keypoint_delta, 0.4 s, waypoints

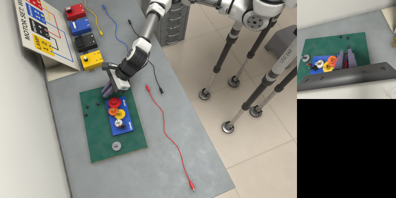R -198 865 462, -64 71 -28, -40 0 92, 11. Base. Camera 1756, -2 89 45, 100 2 0

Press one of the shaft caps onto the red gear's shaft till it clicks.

R534499477496500510505500490 B500500500
